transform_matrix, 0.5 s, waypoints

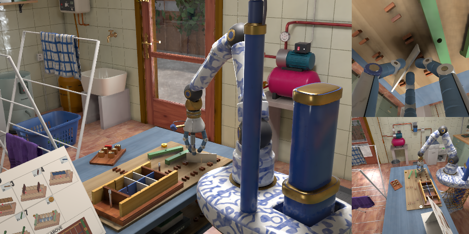R 432 -59 67, -2 -1 -100, 66 -75 -1, 21, tips 0 -19 147, 16 9 147, -17 9 146. Base. Camera -812 1000 785, 75 -58 -33, -62 -78 -2
matrix: 0.752 0.659 -0.016 0.432 0.659 -0.752 -0.005 -0.059 -0.015 -0.007 -1.000 0.067; gripper: 0.021; thumb: 0.000 -0.019 0.147; index: 0.016 0.009 0.147; middle: -0.017 0.009 0.146
base: 0.000 0.000 0.000

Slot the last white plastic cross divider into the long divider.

matrix: 0.752 0.658 -0.023 0.432 0.659 -0.753 -0.004 -0.059 -0.020 -0.012 -1.000 0.058; gripper: 0.004; thumb: 0.000 -0.009 0.147; index: 0.007 0.004 0.147; middle: -0.009 0.006 0.147
base: 0.000 -0.001 0.000
